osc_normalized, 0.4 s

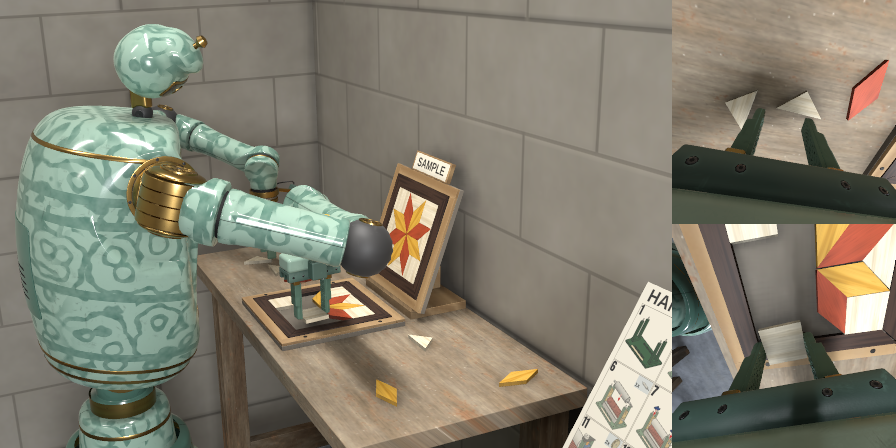R 372 -78 851, 0 0 -100, 100 8 0, 48. L 412 314 849, 1 -1 -100, -3 -100 1, 48. Base. Camera -174 -1552 1512, 36 88 -30, 92 -39 -3

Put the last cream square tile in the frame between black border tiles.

[-0.071, 0.084, -0.043, -0.005, -0.001, -0.079, 0.30, -0.036, 0.345, -0.065, 0.003, 0.001, -0.266, 0.13, 0.000, 0.000, 0.000]
